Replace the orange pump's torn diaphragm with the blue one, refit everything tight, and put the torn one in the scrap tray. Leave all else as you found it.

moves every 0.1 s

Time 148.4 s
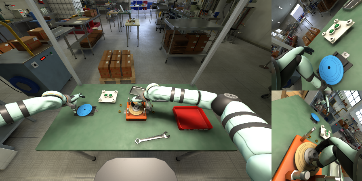C547 R504632336500600500406500533026t513520604i517559605m502557605e591575299 L409630339500600500499500400081t512523596i518398596m504397597e371559257 E500542

R500499496500455500500
R500498496500452500500
R501499496499450500500
R501499497499449500500
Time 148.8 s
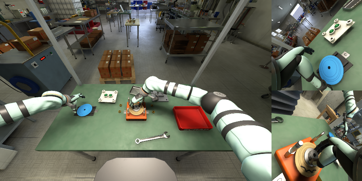C547 R504632336500600500407500464026t512520604i517559605m502557605e580576302 L409630339500600500499500400081t512523596i518398596m504397597e371559256 E500542

R501498497500448500500
R502499497500448500500t501524492i501483495
R502499497500448499500
R502498497500449499500
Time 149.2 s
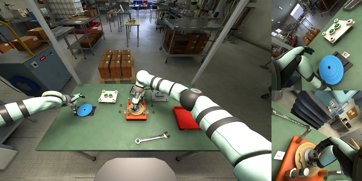C547 R504632336499600500460499408026t511519604i518558605m503557605e557574305 L409630339500600500499500400081t512523596i518398596m504397597e372559256 E500542

R502498498500453499500
R502499498501460498500
R502498498501476498500
R502498498500491499500
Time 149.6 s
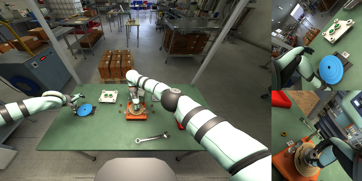C547 R504632337500600499514500401026t511520604i519558605m503557605e539572303 L409630339500600500499500400081t512523596i518398596m504397597e372559257 E500542

Rt503525492i498483495
hold
Rt503519495i499487497m501494498
Rt501506499i501495499m500498499
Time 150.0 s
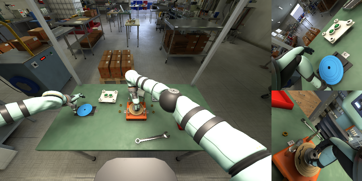C547 R504632336500600499516499401026t511520604i518559605m503557605e538571302 L409630339500600500499500400081t512523596i518398596m504397597e372559257 E500542

R502498498501502499500t500499500i501500500m500501500
R502498498501511500500t500499500i501501500
R503498498500523500500t500499500i500502500m500502500
R502498498500536500500t500498500i500502500m500502500
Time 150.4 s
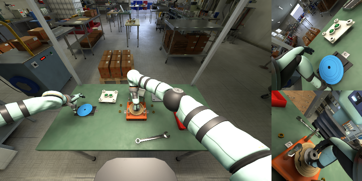C547 R504632336501600500498500400031t511517604i519560606m503560605e544572304 L409630339500600500499500400081t512523596i518398596m504397597e372559257 E500542

R502498498500545501500t500497500i500504500m500504500e552506507
R502498497500549501500
R501498497500551501500t501498500i500501500
R500498498500552501500t501500500i499500500
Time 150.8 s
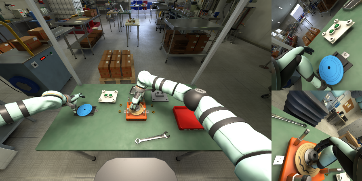C547 R504632336501600500432501427037t511514604i519564606m503563605e568575305 L409630339500600500499500400081t512523596i518398596m504397597e371559257 E500542

R500498498500551501500
R500498498501551501500t501501500e543498490
R500499499501550501500m501500500
R500499500501547501500
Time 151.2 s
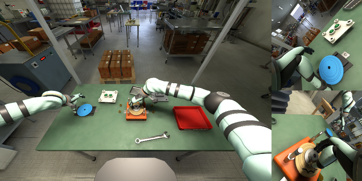C547 R504632336501600500400501495036t512515604i518564606m503563605e587575301 L409630339500600500499500400081t512523596i518398596m504397597e371559257 E500542

R501498500501545501500
R501498500500542502500
R501498500500540501500
R501498500501543500500
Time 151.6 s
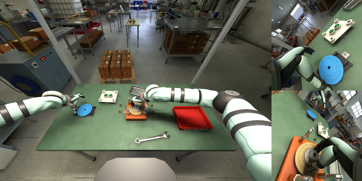C547 R504632336500600499418501557036t512515604i518564606m504563605e591573300 L409630339500600500499500400081t512523596i518398596m504397597e371559257 E500542

R501498500501546501500
R501498499501548501500
R501498498501550500500
R500499499501551499500
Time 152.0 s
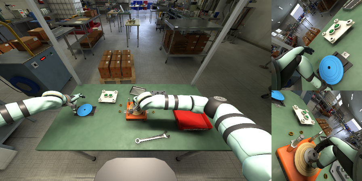C547 R504632336499600499477500597036t512515604i518564606m504563605e584581299 L409630339500600500499500400081t512523596i518398596m504397597e371559257 E500542

R500500499501551499500
R501499499501547499500
R501499499501539499500
R501500498500523499500
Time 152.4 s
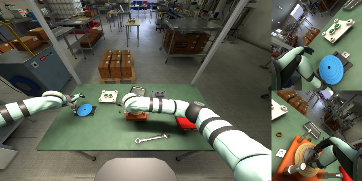C547 R504632336499600501545500589036t512515604i518564606m504563605e567589299 L409630339500600500499500400081t512523596i518398596m504397597e372559257 E500542

R501499498500508499500
hold
hold
R501499499t500503500i500496500m500497500
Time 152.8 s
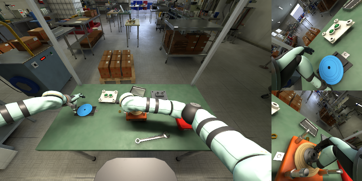C547 R504632336500600501551499586036t512515604i518564606m504563605e565590298 L409630339500600500499500400081t512523596i518398596m504397597e371559257 E500542

Rt500505500i500494500m500495500
Ri500494500m500495500
R501499498500498500500t500501500i500499500m500495500
R501498498500489500500t501505499i500495499m500499499
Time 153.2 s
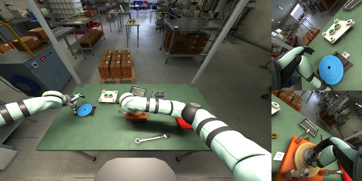C547 R504633336500600501550499587030t512518605i518561606m504559606e565590298 L409630339500600500499500400081t512523596i518398596m504397597e372559257 E500542

R501498498500477500500t501514497i499489497m500496498
R501499499499464500500t501521494i499484495m500494497e531487504
R501498499499455500500t500516496i499487497m500495499
R501498499499450501500t500518495i500486496m500495498
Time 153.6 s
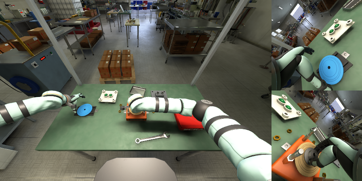C547 R504632336501600500501500600027t513520604i517560605m503559605e578585299 L409630339500600500499500400081t512523596i518398596m504397597e371559257 E500542

R501498500499449501500t501520494i500484495m500494498
R501498500500450500500t501523493i500483495m500493498e529478499
R500498499499451500500
R500499499499454501500
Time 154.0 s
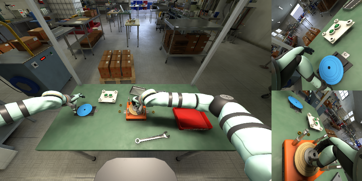C547 R504632336501600500431501573026t513520604i518559605m503558605e590576299 L409630339500600500499500400081t512523596i518398596m504397597e371559257 E500542

R500499499499458501500
R500498498499460501500t502520494i499485496m501495498
R500499497499460500500t502519495i499487497
R500499496500457500500t502521494i499486496
